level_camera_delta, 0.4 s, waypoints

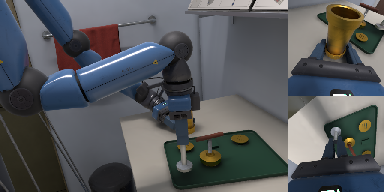R 55 326 544, 0 100 0, 12 0 99, 13. L 94 422 790, 64 34 -69, -73 0 -68, 59. Base. Camera 1245, -4 35 94, 99 13 0

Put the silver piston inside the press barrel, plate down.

R487437587500450498495 L500499500500500500490 B500500500
